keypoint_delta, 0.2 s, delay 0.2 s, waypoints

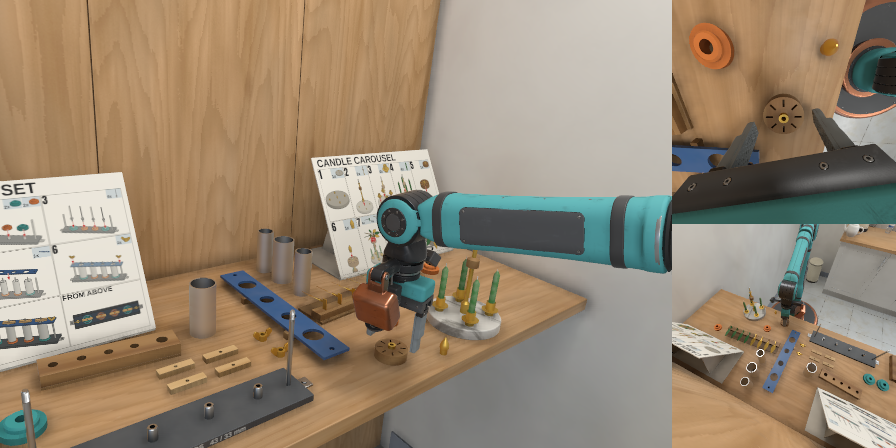R 142 474 808, 0 100 0, 83 0 -55, 76. Camera 517, 3 32 95, 100 -8 0

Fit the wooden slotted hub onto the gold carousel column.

R500525501
